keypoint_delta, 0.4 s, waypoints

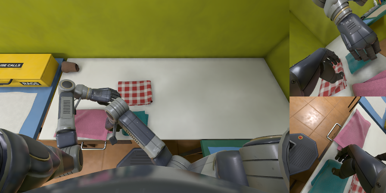R -119 677 170, 41 91 0, -91 41 3, 29, tips 15 25 125, 21 69 125, 4 68 125, -13 69 121, -28 71 109. L -159 647 291, 43 90 0, -90 43 0, 33, tips 15 -23 124, 21 -71 125, 4 -70 125, -13 -71 121, -28 -72 109. Base. Head 0 62. Camera 1530, 0 88 47, 100 0 0

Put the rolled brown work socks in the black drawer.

R518471492463521501467504501t500500500i500500500m500501500r500500500l500500500 L500500500495502500503499500t500500500i500500500m500500500r500500500l500500500 B500500500 E500500
